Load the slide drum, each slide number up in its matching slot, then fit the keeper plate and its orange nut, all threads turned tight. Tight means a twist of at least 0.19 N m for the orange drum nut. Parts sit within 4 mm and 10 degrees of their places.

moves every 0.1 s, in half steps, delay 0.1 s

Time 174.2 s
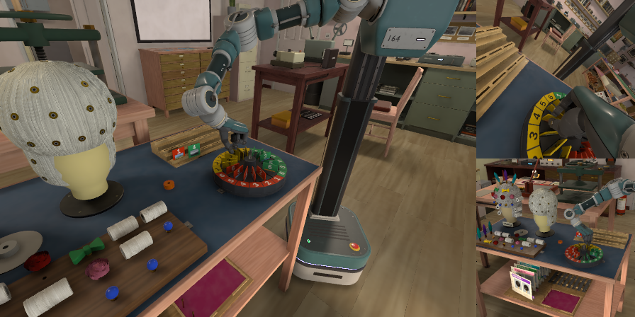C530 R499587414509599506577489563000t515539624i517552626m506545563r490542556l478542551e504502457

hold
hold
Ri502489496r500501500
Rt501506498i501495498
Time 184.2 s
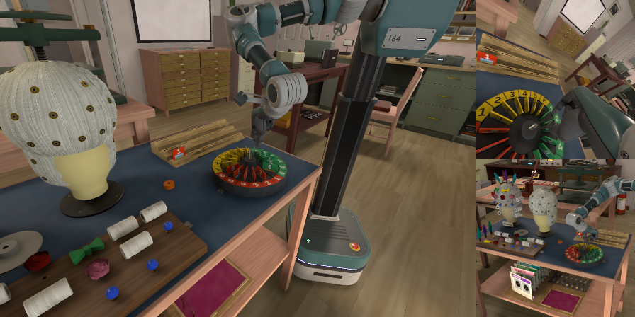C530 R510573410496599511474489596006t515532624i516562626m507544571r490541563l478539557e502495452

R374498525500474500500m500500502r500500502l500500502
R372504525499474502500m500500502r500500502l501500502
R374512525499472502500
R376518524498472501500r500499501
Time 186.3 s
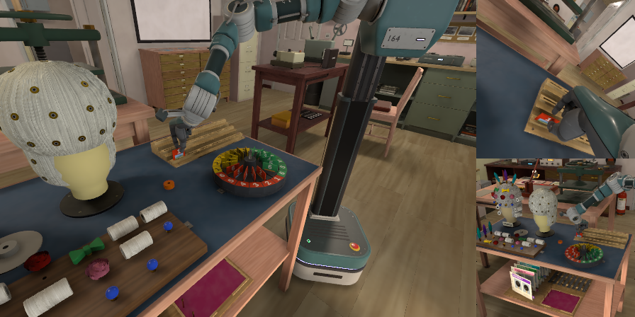C530 R453590420492599508438489578006t515532624i516562626m507544574r490540566l479539560e502495456

hold
R502500501t501504501i501494500
Rt501503501i501494500
Rt500504500i501494499
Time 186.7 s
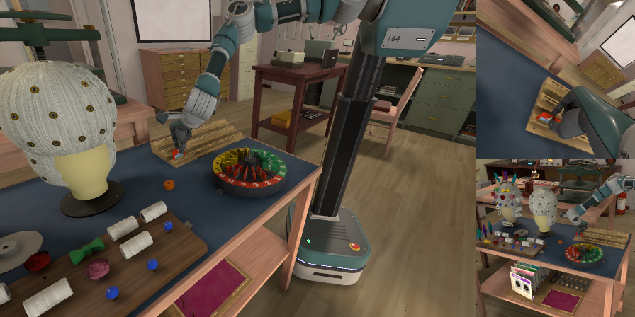C530 R453590420492599508438489578000t515536625i516556626m507544574r490540566l479539560e502495456

Rt500506499
R501496502t500504499i500496499
R501488502t501509497i501492497m500500498r500500498l500500498
R504474501498502501500t501511496i502487495m500500497r500500497
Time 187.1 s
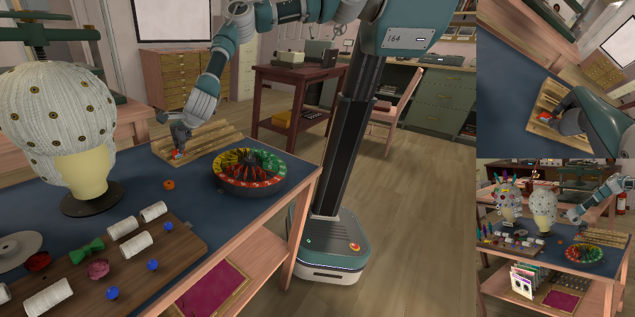C530 R453590420492599508438489578000t515539625i516553626m507544574r490540566l479539560e502495456

R517460495499510498500t501512496i502487495m500500497l501500497
R534450489501520498500m500500497r500500497l501500497
R559446474501536498500m500500497r500500497
R583448464501552498500m500500497l500500498
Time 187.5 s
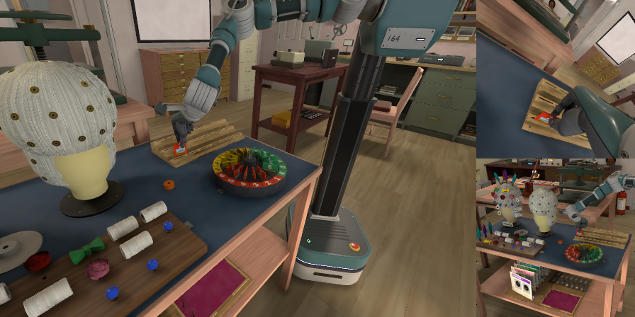C530 R458582418494599509447489584000t515539624i516552626m507544570r491540562l479539556e502492457

R598456458503562495500m500500497r500500497l500500498e505514457
R603462458503564495500
R603466458502564493500t502512496m500500497r499500497l500501498
R603472458500566494500
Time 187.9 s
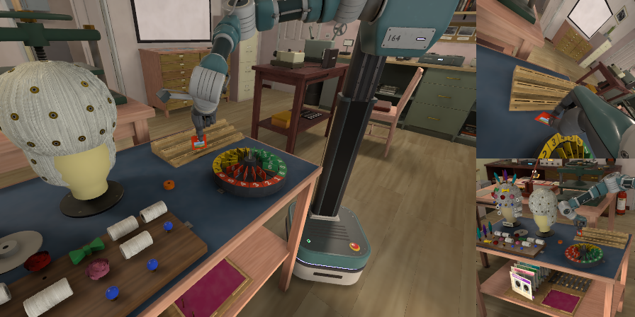C530 R478572409501599511487489599000t515539624i516552626m507544567r491540559l479539554e503494449

R603476458500566494500m500500497r500501498l500501498
R605480458500566494500
R605486460498566492500
R603492460498566492500m500501499r499501499l500501499
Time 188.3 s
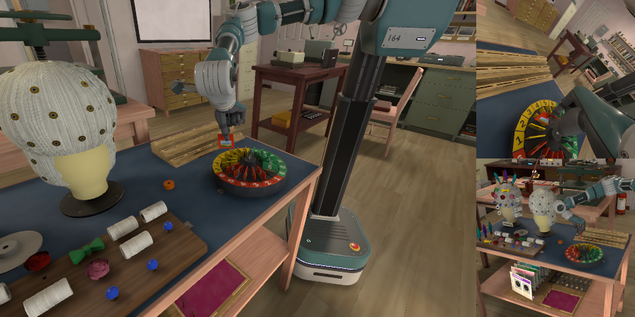C530 R500568400510599509533489594000t515539624i516552626m507544564r491541557l479541552e504497446

R599502461498564494500
R596516462497560495500
R575538472497546495500r500502499
R551552482497532497500
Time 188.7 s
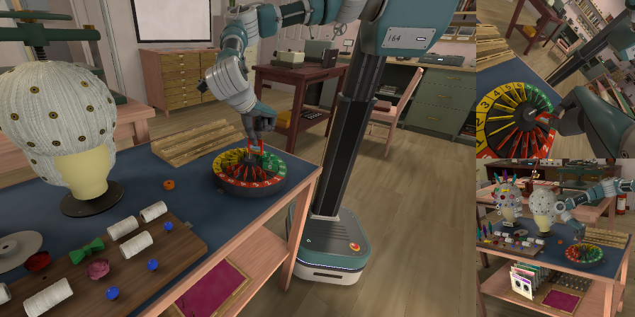C530 R520569392515599501569488571000t515539624i516552626m507545563r490541556l478542551e504500446

R527550491499518498500
R510536497
R502520501
hold
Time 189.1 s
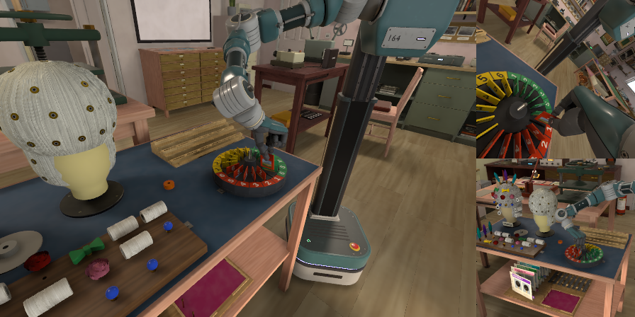C530 R524579390517599500577487563000t515539624i516552626m507545563r490543556l478542551e506504445

hold
hold
hold
R502500501
R502504501
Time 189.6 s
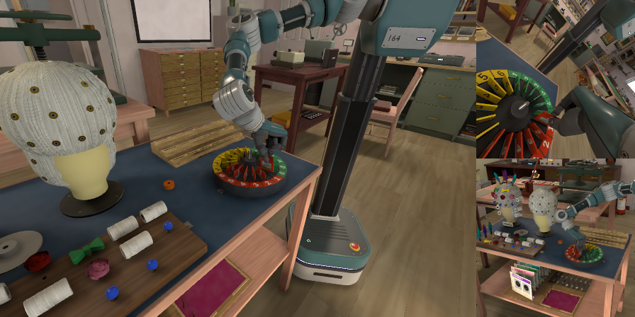C530 R524579390517599499577487563000t515539624i516552626m507545563r490543556l478542551e506504445

R503508503501498502500
R503510503
R501510502
R499510502
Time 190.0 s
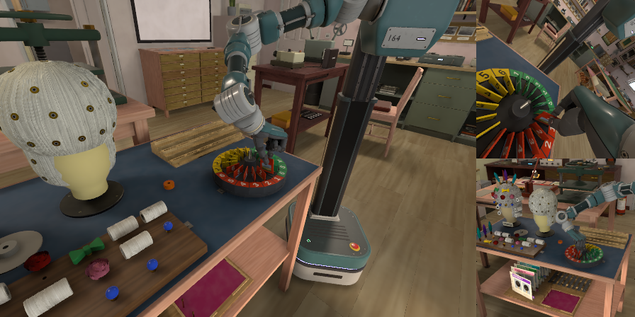C530 R524582390516599500576488564000t515539624i516552626m507545563r490543556l478542551e506505445

R501510504502500501500
R504510501503500503500
R506508498505500505500
R506508498506500507500
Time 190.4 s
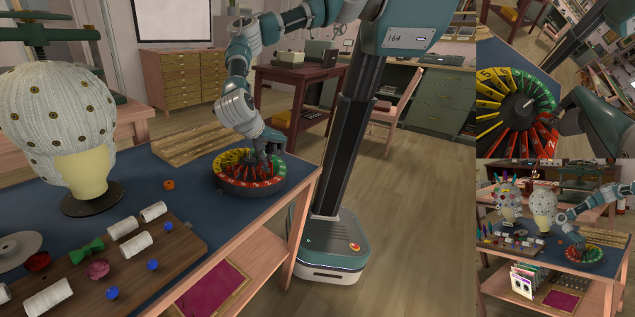C530 R524584390514599502576488563000t515539624i516552626m507545563r490543556l478542551e507506443

R506510498506500509500
R506510498506500507500
R506508498506500507500
R505508497504500507500
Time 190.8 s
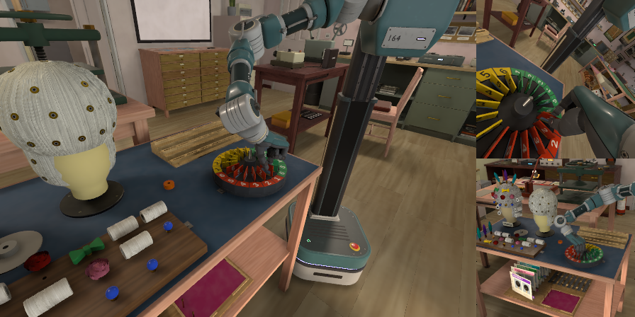C530 R525586390509599507577489563000t515539624i516552626m507545563r490543556l478542551e508508440

R504510499503500503500
R502510501
R502510501
R502508501
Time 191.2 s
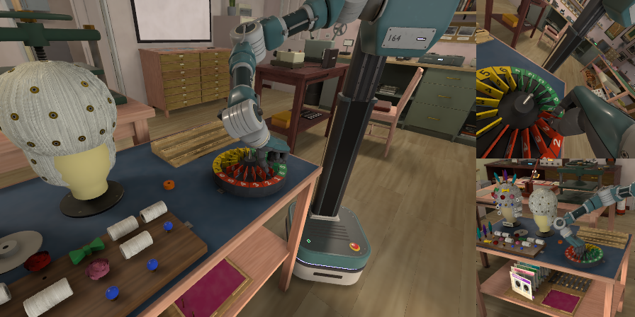C530 R525588389508599509577489563000t515539624i516552626m507545563r490543556l478542551e509510439

hold
hold
Rt501507498i501493498
R502498501t500501500i500499500
Rt500499500i500501500
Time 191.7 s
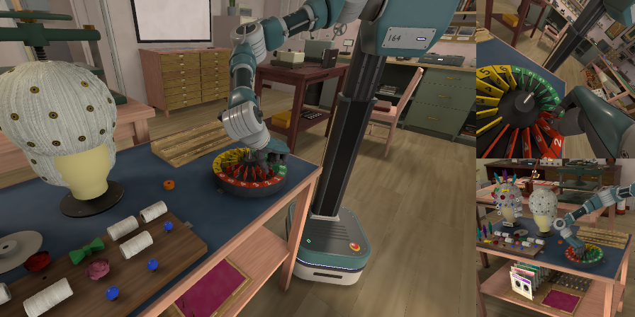C530 R525589389508599509577489563000t515539624i516553626m507545563r490543556l478542551e509510439

R502496501t500498500i500501500
R502490501t500498500i500502500
R502480501500498500500t500503500i500499500
R509462494498490501500t500499499i499506500
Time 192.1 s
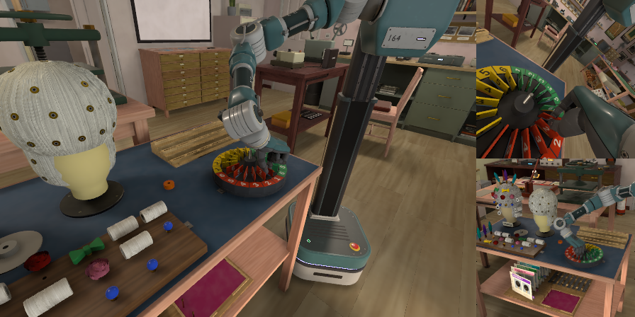C530 R525588389508599509577489563000t515536625i517552626m507545563r490543556l478542551e509509439

R517450485498478501500t501493499i498517500m500499504r500499504l500500502
R530452473499460502500t501485498i498524497m500498507l500499503
R542460462497444503500t500482500i499520499m500499505r500498507l501497504
R546468455497438503500t500484500i500513500l501498505e523498432
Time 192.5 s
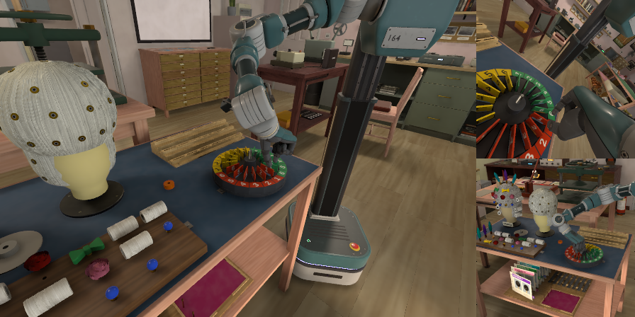C530 R529578385505600508561490578014t516527624i515570625m507543568r490542559l478541553e511508433

R546474455497438503500t499491500m500501505r500500504l500500503e524482425
R544478455496436501500t500496500r500500502l500500503e525472423
R543480458496436501500r500500502e526464427
R543484458496438501500l500500502e530458426
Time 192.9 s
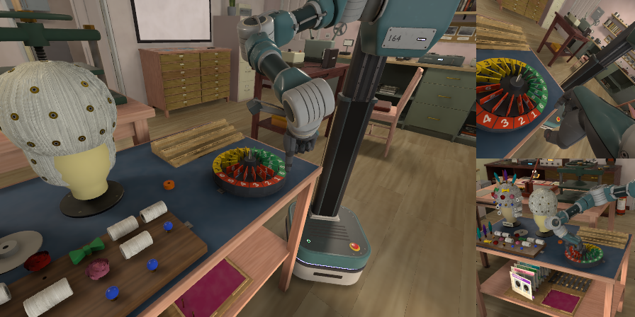C530 R538573375500600507519493598030t515516624i515578625m507544573r490541564l478539558e516503417

R545486457496438501500r500500502e535452427
R545486457496436499500e538454432
R543486458498436499500l501500501e541448435
R543490458498438499500e544456441
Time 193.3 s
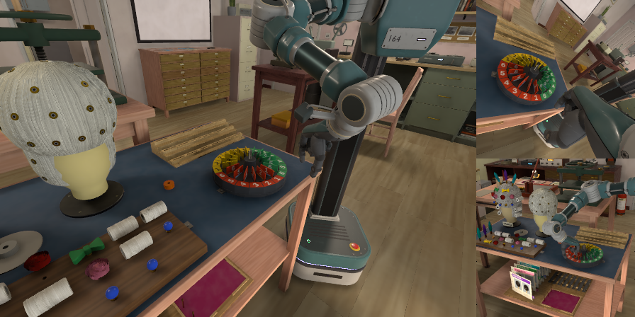C530 R547570365498600504472496596031t515515624i515578625m507544574r490541566l478540559e524492403

R543492458498438499500
R543494458498438499500r500499500
R541494460498438499500
R538496465497446497500
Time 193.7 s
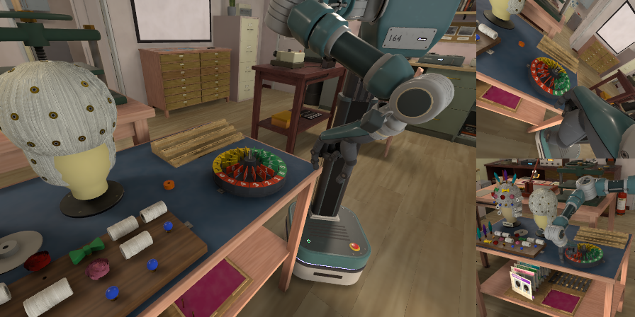C530 R556569356498600501432498573031t515515624i515578625m507544574r490540566l479539560e532488394

R530500471498456499500
R522504480498470499500
R513506488498482499500
R507504496
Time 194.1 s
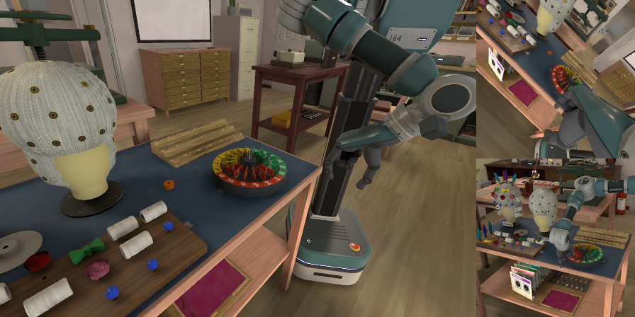C530 R562570350500600500414500551031t515515624i515578625m507544574r490540566l479539560e535487392

R504500501500498500500
hold
hold
hold
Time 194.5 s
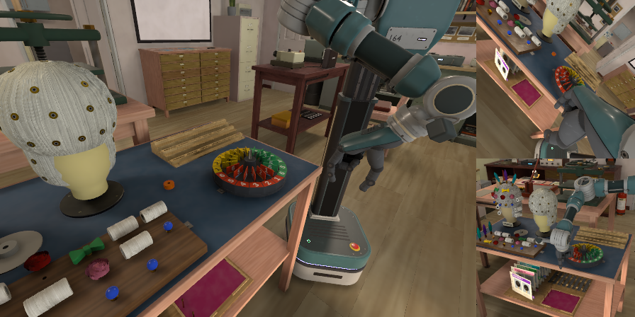C530 R562570349500600500413500549031t515515624i515578625m507544574r490540566l479539560e536487391

hold
B502503498
B506508494
B511515488
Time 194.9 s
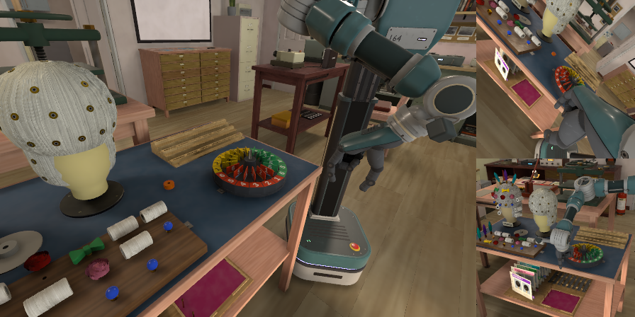C530 R562570349500600500413500549031t515515624i515578625m507544574r490540566l479539560e536487391

B516521483
R504500499 B520527479
B524532475
B528537471
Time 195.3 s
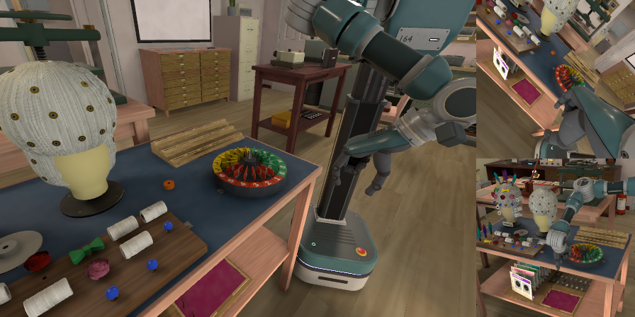C530 R564570344500600500416500554031t515515624i515578625m507544574r490540566l479539560e542487387

B532541467
B535544463
B538547461
B540551458
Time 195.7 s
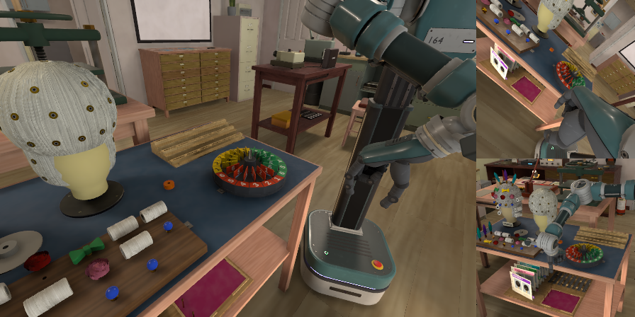C530 R568570335500600500422500562031t515515624i515578625m507544574r490540566l479539560e549487379

B542554456
B543555455
B545556454
B545557453
